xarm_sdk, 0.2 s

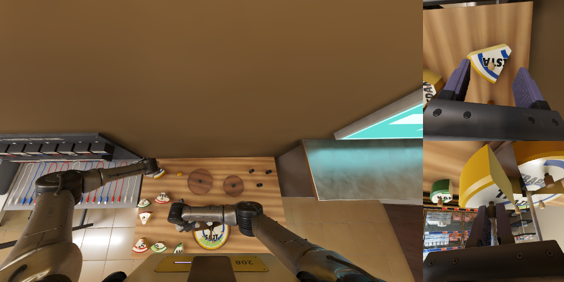R 68 112 1005, -42 -27 -86, 54 -84 0, 12. L 370 369 984, 7 30 -95, 97 -24 0, 64. Base. Head 0 69. Camera 216 0 1878, 36 0 -93, 0 -100 0
right.set_servo_cartesian([67.7, 111.5, 1004.7, -179.9, 30.2, 32.9])
right.set_gripper_position(108)
left.set_servo_cartesian([370.5, 369.3, 983.8, 180.0, -17.9, 76.2])
left.set_gripper_position(580)
base.move(0.0, 0.0, 0.0)
head.move(-0.1, 68.8)

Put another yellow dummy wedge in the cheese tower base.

right.set_servo_cartesian([61.5, 97.5, 987.9, -180.0, 30.0, 35.6])
right.set_gripper_position(0)
left.set_servo_cartesian([370.5, 369.3, 983.9, 179.9, -17.9, 76.2])
base.move(-0.1, 0.0, 0.0)
head.move(-0.2, 68.8)
